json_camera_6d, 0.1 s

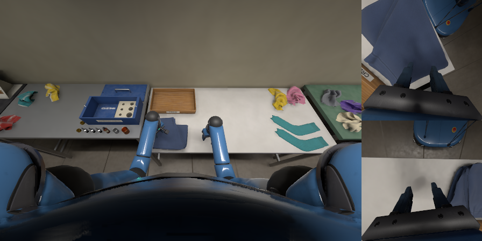R 191 123 861, 0 50 87, -98 17 -10, 49. L -159 94 877, 0 50 86, -69 63 -36, 44. Base. Head 0 60. Camera 950, 0 -50 -87
{"right": {"position": [0.191, 0.123, 0.861], "rotation": [0.200, 0.851, -0.487, -0.980, 0.173, -0.099], "gripper": 0.049}, "left": {"position": [-0.159, 0.094, 0.877], "rotation": [0.725, 0.596, -0.345, -0.688, 0.627, -0.365], "gripper": 0.044}, "base": [0.000, 0.000, 0.000], "head": [0.001, 1.048]}

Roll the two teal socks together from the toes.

{"right": {"position": [0.192, 0.123, 0.861], "rotation": [0.200, 0.851, -0.486, -0.980, 0.173, -0.101], "gripper": 0.049}, "left": {"position": [-0.158, 0.094, 0.877], "rotation": [0.725, 0.596, -0.344, -0.689, 0.626, -0.366], "gripper": 0.044}, "base": [0.002, -0.026, 0.000], "head": [0.000, 1.048]}
